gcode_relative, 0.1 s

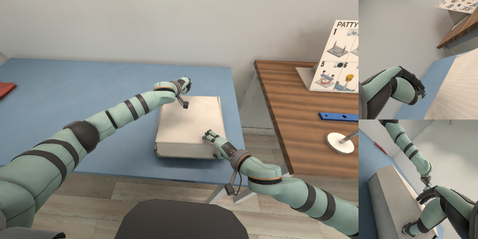R 363 -79 109, 39 30 -87, 70 52 49, 61, tips 13 3 105, 18 76 105, 3 76 106. L 642 21 108, 40 -17 -90, -83 35 -43, 0, tips 13 -35 102, 18 -46 104, 3 -49 104. Base. Head 5 50. Camera 106 6 618, 58 6 -81, 9 -100 -1

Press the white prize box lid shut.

T1 G91 G1 X0.3 Y0.0 Z-0.5 A-0.4 B0.4 C-0.1 S61.8
T2 G91 G1 X7.7 Y-2.2 Z-7.9 A0.1 B-0.2 C0.3 S3.1
T2 M100 (thumb) -0.8 7.3 2.7
T2 M100 (index) 0.2 -5.5 1.5
T2 M100 (middle) 0.0 -1.1 1.6
